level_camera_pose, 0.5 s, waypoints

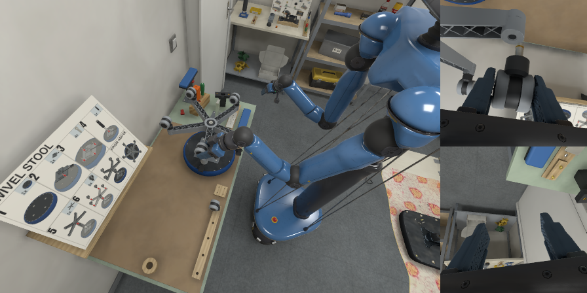R 377 867 1052, -11 82 56, -98 0 -20, 72. L -24 744 491, -67 73 17, -26 -2 -96, 50. Base. Camera 1129, 6 82 57, 100 -7 0
R594717513489582556402500480072 L494686373433573517474498404050 B500500500

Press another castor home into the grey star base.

R594717513488582556402500480072 L494688375433572517475500403040
